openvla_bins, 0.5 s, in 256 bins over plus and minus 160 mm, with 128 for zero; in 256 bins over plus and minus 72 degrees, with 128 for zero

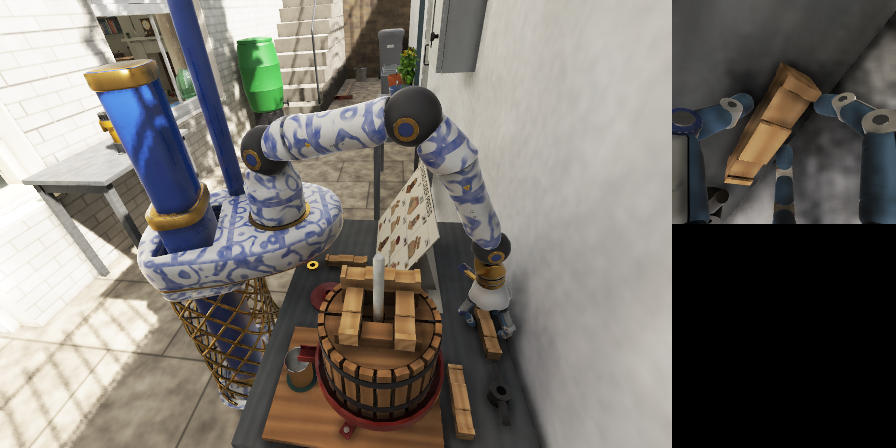R 390 248 768, 26 80 54, 95 -13 -28, 62, tips 0 -39 147, 33 20 146, -33 20 146. Base. Camera 701, -8 -81 -58

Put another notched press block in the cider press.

128 129 128 128 128 128 69 128 139 128 120 123 128 136 123 128 128 128 128
